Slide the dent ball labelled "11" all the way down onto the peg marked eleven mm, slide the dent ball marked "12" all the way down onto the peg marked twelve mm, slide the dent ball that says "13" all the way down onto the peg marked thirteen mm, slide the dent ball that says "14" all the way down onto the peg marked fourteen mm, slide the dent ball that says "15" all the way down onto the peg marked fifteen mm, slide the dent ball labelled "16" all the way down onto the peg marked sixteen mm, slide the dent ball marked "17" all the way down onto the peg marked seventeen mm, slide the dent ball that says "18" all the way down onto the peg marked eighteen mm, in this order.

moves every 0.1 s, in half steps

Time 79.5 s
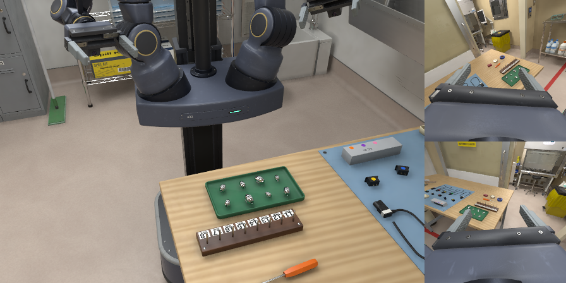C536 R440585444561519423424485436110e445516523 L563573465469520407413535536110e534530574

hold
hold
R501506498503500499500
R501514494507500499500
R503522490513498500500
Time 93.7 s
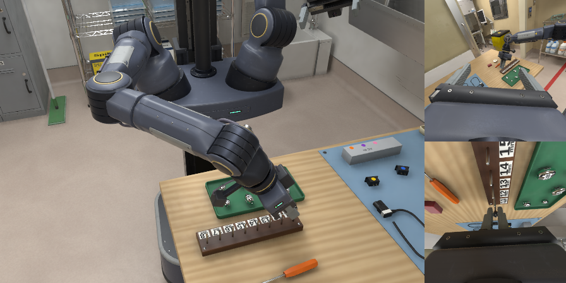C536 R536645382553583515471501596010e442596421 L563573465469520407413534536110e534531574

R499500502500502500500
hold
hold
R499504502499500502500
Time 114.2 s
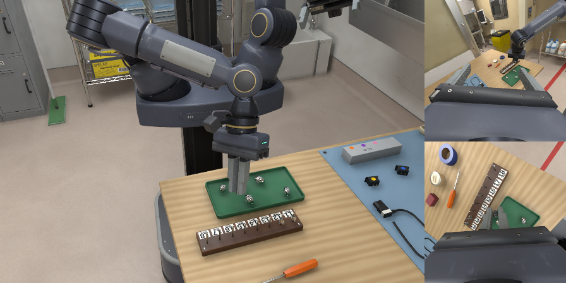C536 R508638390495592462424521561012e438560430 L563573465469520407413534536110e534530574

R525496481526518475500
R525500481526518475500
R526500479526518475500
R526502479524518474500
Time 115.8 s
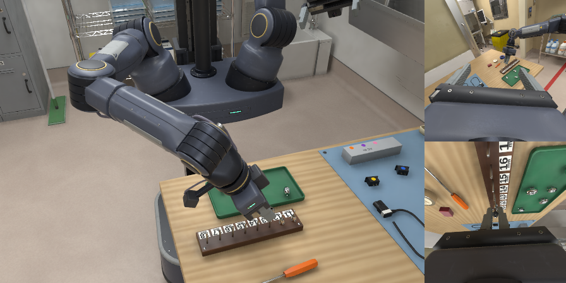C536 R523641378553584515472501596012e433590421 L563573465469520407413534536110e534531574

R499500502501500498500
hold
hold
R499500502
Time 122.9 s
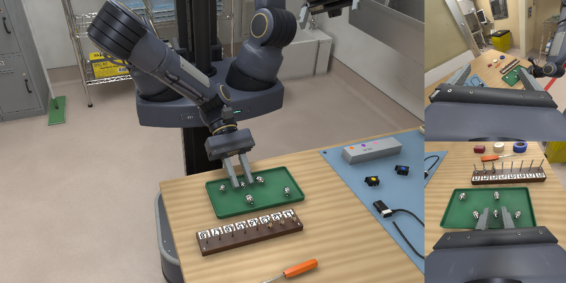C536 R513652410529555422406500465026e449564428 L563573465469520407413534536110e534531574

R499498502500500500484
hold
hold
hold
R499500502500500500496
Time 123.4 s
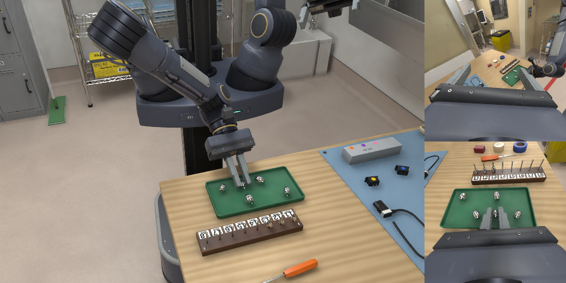C536 R513652410529555422406500465013e449564428 L563573465469520407413534536110e534531574

hold
R497498501500500500496
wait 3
R499492502504504497500
R499484502510510494500
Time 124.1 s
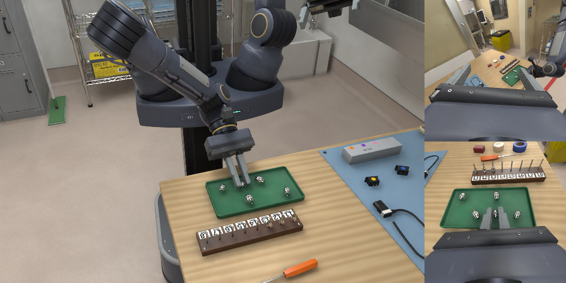C536 R512652410529556422406500466013e449563429 L563573465469520407413534536110e534531574

R497474501520516490500
R498468499527520486500
R497466496529524485500
R499468493529524485500
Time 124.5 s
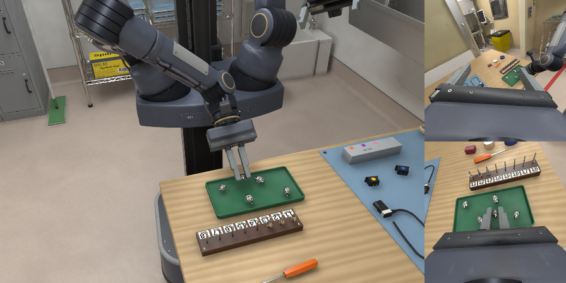C536 R512646410523566428403513480013e442557431 L563573465469520407413534536110e534531574

R499470488529524485500
R501474485529524485500
R501478480529524485500
R502480479529524485500
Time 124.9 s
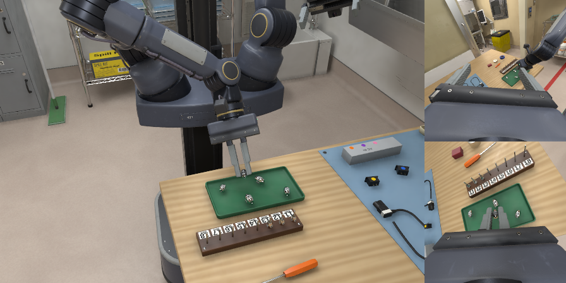C536 R512641407520577440403525501013e436552434 L563573465469520407413534536110e534531574

R502482472530524484500
R503486470530524484500
R502492470529524485500
R504494469529524485500
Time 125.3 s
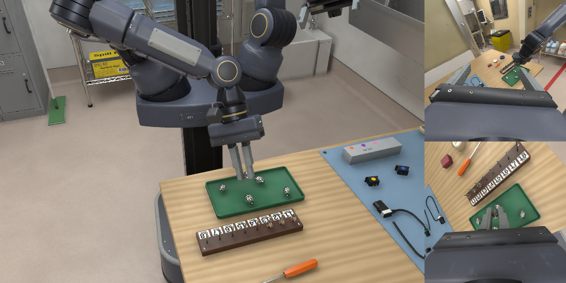C536 R513638400520587454409533525013e431554434 L563573465469520407413534536110e534531574

R505496467529522485500
R504496464529524485500
R504498464529524485500
R504500464529524485500
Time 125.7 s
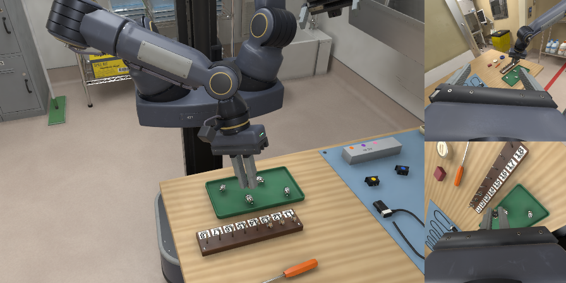C536 R514638393523593470419535547013e429560431 L563573465469520407413534536110e534531574

R503502466529524485500
R503502466529524485500
R504502469527524486500
R504502469528524485500
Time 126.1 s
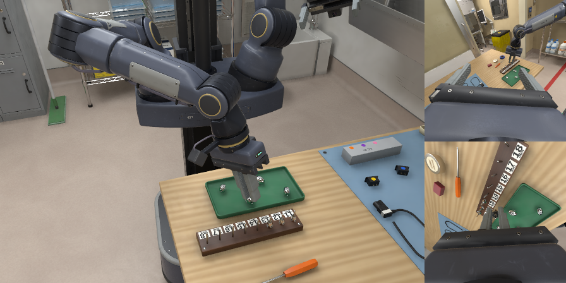C536 R515639386529595486432531567013e429568427 L563573465469520407413534536110e534531574

R505504471529524485500
R502504472529524485500
R504504478529524485500
R503504479529524485500
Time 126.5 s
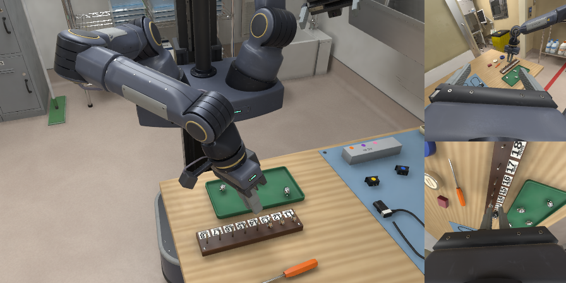C536 R516640380538593500448521583013e430576424 L563573465469520407413534536110e534531574

R503506484529524485500
R502506487528524485500
R502504492527522486500
R500504496524520487500
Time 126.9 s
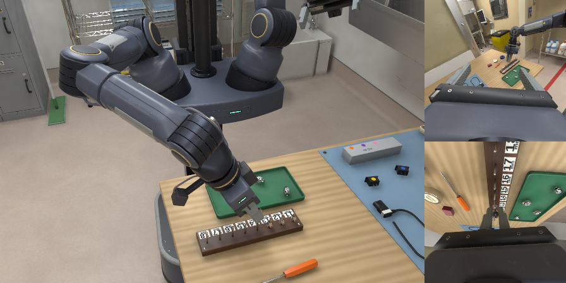C536 R516641377548587511465508593013e430583423 L563573465469520407413534536110e534531574

R501502498518514491500
R499500502512508495500
R501498503
hold
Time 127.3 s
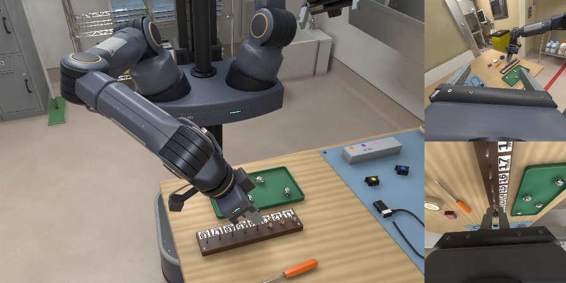C536 R516641376553583516471500596013e430586422 L563573465469520407413534536110e534531574

hold
R499502502
R500506500499502502500
R500508500
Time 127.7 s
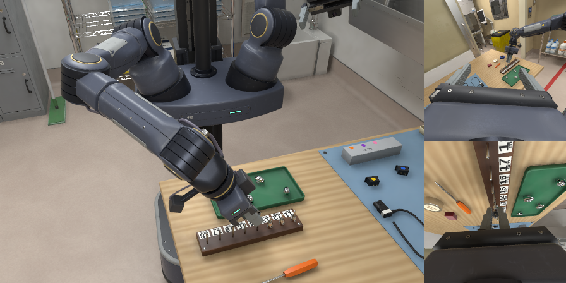C536 R517642376553584515472500596013e430586422 L563573465469520407413534536110e534531574

R501508503
R499508502
R499508502
hold
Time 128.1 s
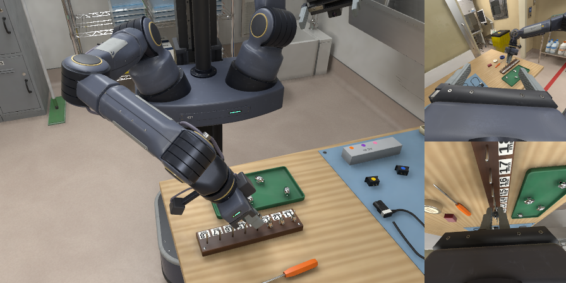C536 R517644376552584515472500596013e430587422 L563573465469520407413534536110e534531574

hold
hold
R499506502499500502500
R499514502499500506500
R499518502494500517500
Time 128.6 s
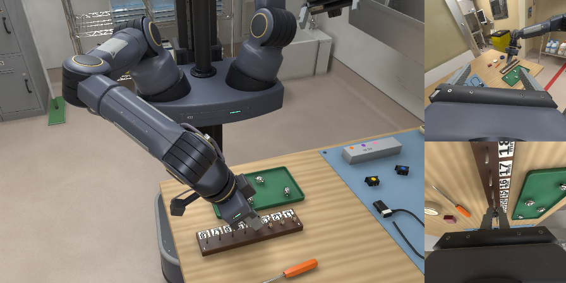C536 R517646376551585515472500596013e431587422 L563573465469520407413534536110e534531574

R499518502491500527500
R499514502490500531500
R499514502491500527500
R499512502493500519500
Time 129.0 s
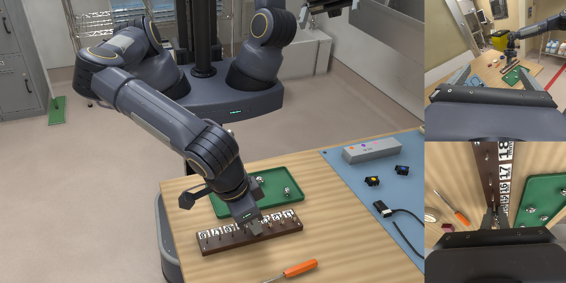C536 R516650376534594510472500596013e438583422 L563573465469520407413534536110e534531574

R499510502497500512500
hold
hold
R499500502500500500514
hold
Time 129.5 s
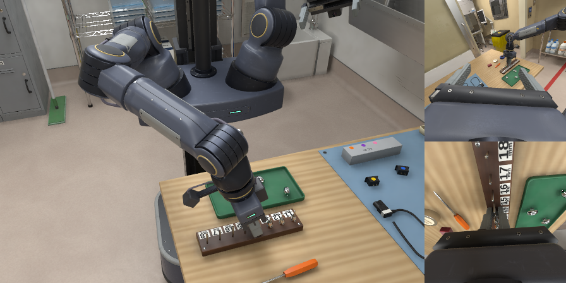C536 R516651376529595508472500596013e441582422 L563573465469520407413534536110e534531574

hold
hold
hold
hold
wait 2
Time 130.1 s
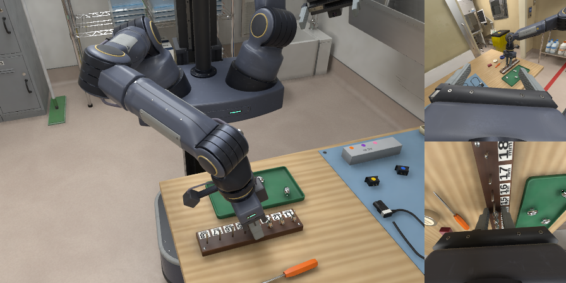C536 R516651376529595508472500596027e441582422 L563573465469520407413534536110e534531574

R500488500496496505500
R498476499491492509500
R500462500484488514500
R499454502480484519500e520462510
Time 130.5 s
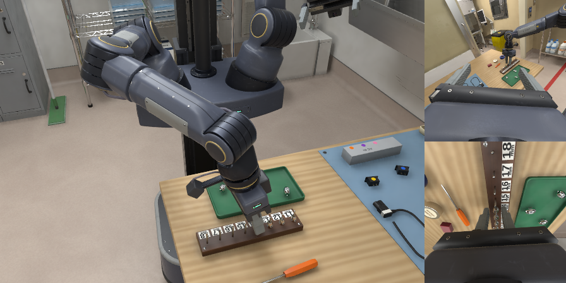C536 R516646376521598502466505594027e443578423 L563573465469520407413534536110e534531574

R497456505478480523500
R493466510478480523500
R490474515477480524500
R487482522477480524500
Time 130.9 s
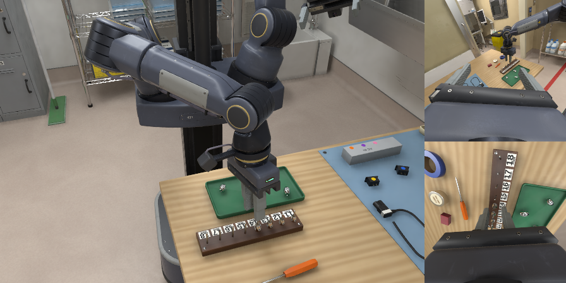C536 R515639378505599488451512586027e446570426 L563573465469520407413534536110e534531574

R483490530477480524500
R480496532478480523500
R480496537478480523500
R477496542477480524500
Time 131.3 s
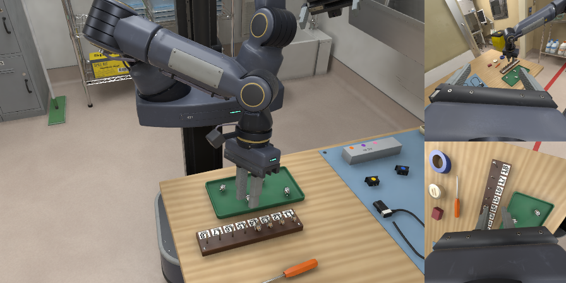C536 R511638385491596472437516576027e447561429 L563573465469520407413534536110e534531574

R475496546477480524500
R474498548477480524500
R474502545478480523500
R474506548478480523500
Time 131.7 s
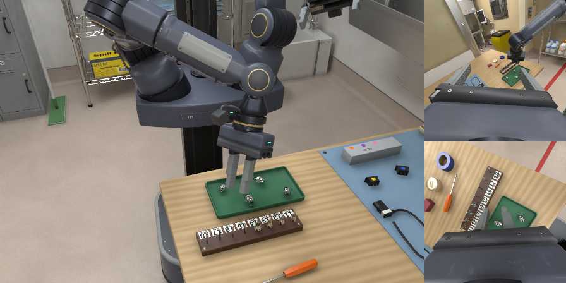C536 R506639394481587455424516563027e448554434 L563573465469520407413534536110e534531574

R475510546478480523500
R475514546477480524500
R478518540477480524500e534498508
R482520538477480524500e540506504
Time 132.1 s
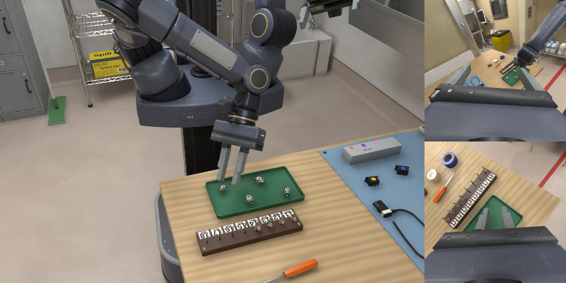C536 R502642403475575438413511549027e454550437 L563573465469520407413534536110e534531574

R482522531477480524500
R485520526478482523500
R490518520479482521500
R496514513482484518500
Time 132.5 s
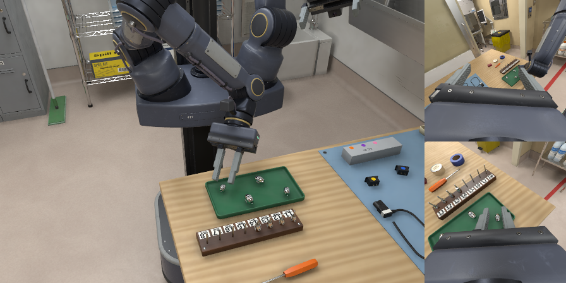C536 R500646407474560424406503535027e463553437 L563573465469520407413534536110e534531574

R496508507487490514500
R496504503492494507500
hold
hold
